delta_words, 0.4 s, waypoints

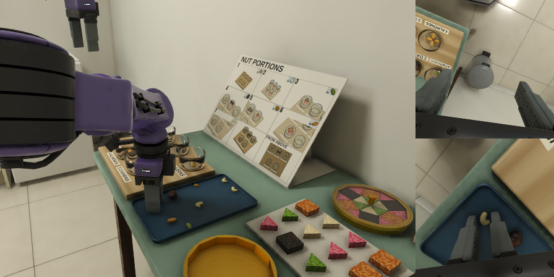R -106 395 538, 1 100 0, 6 0 100, 20. L -351 110 891, 0 100 0, -68 0 73, 94. Base. Camera 413, 1 41 91, 100 -3 0

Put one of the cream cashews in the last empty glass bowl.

R left 1 up 21 away 1 close 11 L right 0 B500500500
